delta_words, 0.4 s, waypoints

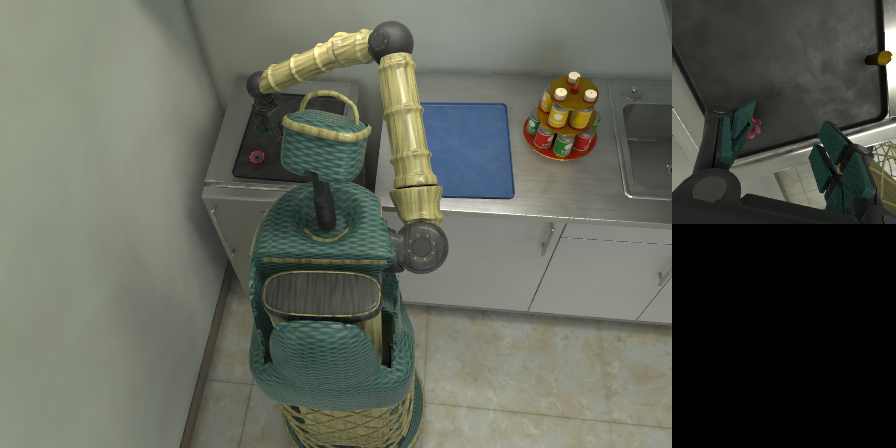R -328 1525 1370, 1 100 0, 74 -1 -67, 74. Base. Camera 1602, -6 83 55, 100 8 0

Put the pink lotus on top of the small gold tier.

R left 74 down 38 away 2 tipaway 0 B500500500
